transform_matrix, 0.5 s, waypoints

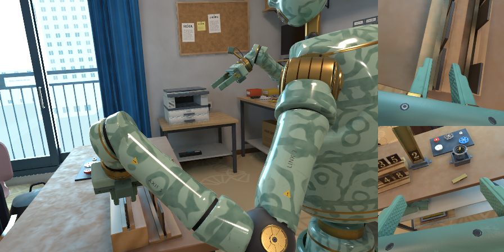R 451 -179 315, 67 50 -54, 59 -81 -1, 110. L 454 417 115, 40 -40 -82, -70 -71 0, 27. Base. Camera 53 816 394, 47 -86 -22, -88 -47 -7
right matrix: 0.442 0.591 0.675 0.451 0.317 -0.807 0.499 -0.179 0.839 -0.007 -0.544 0.315; gripper: 0.110
left matrix: 0.584 -0.704 0.404 0.454 -0.581 -0.710 -0.398 0.417 0.567 -0.002 -0.823 0.115; gripper: 0.027
base: 0.000 0.000 0.000

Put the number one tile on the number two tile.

right matrix: 0.443 0.591 0.675 0.451 0.317 -0.807 0.499 -0.179 0.839 -0.007 -0.544 0.314
left matrix: 0.585 -0.703 0.404 0.455 -0.581 -0.711 -0.397 0.417 0.566 -0.003 -0.824 0.124; gripper: 0.000
